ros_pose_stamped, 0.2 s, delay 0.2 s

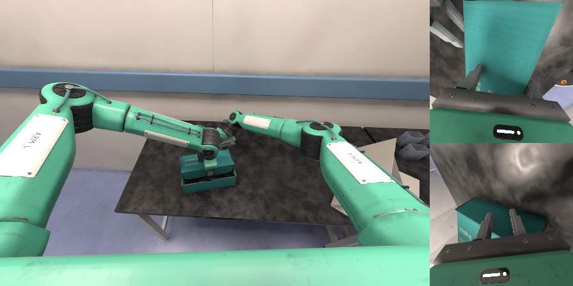R 661 -8 62, -31 59 -75, 14 -75 -65, 35. L 532 16 121, 19 4 -98, -97 -16 -20, 76. Base. Head -1 49. Camera 136 -2 727, 66 -2 -76, -3 -100 0
right_pose: {position: {x: 0.6607, y: -0.0076, z: 0.0617}, orientation: {x: -0.927, y: -0.121, z: 0.122, w: 0.333}}
right_gripper: {position: 0.0348}
left_pose: {position: {x: 0.5320, y: 0.0158, z: 0.1207}, orientation: {x: -0.760, y: 0.642, z: -0.061, w: 0.077}}
left_gripper: {position: 0.0757}
base: {forward: 0.0000, left: 0.0000, turn_left: 0.000}
head: {pan: -0.026, tilt: 0.851}

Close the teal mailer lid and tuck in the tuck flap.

right_pose: {position: {x: 0.6602, y: -0.0078, z: 0.0623}, orientation: {x: -0.927, y: -0.121, z: 0.122, w: 0.333}}
left_pose: {position: {x: 0.5057, y: 0.0110, z: 0.1310}, orientation: {x: -0.760, y: 0.642, z: -0.060, w: 0.076}}
left_gripper: {position: 0.0750}
base: {forward: -0.0001, left: -0.0001, turn_left: 0.000}
